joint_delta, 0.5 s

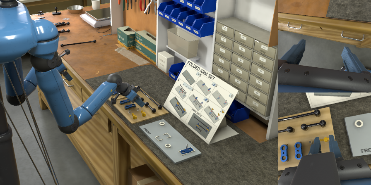R joints -14 7 108 -12 -77 17, 601 -136 97, 66 -6 -75, -9 -100 0, 24. L joints 29 -12 132 0 -85 146, 419 402 101, 51 29 -81, 0 -94 -33, 94. Torso joints 807. Base. Camera -434 -1686 1192, 48 73 -48, 83 -55 0

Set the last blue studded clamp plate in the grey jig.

R340574400403482649500 L501500500501500499500 B500500500
